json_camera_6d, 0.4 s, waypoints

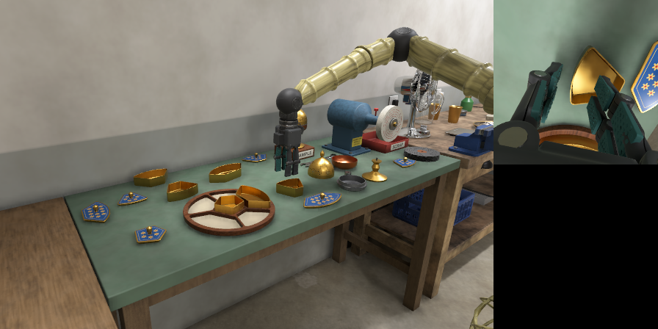R 138 12 1184, 0 94 34, 51 30 -81, 45. Base. Camera 499, -1 -94 -34
{"arm": {"position": [0.138, 0.012, 1.184], "rotation": [0.860, -0.172, 0.480, 0.510, 0.298, -0.807], "gripper": 0.045}, "base": [0.000, 0.000, 0.000]}

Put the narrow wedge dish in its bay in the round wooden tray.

{"arm": {"position": [0.138, 0.016, 1.185], "rotation": [0.863, -0.172, 0.476, 0.506, 0.301, -0.809], "gripper": 0.045}, "base": [0.000, 0.000, 0.000]}
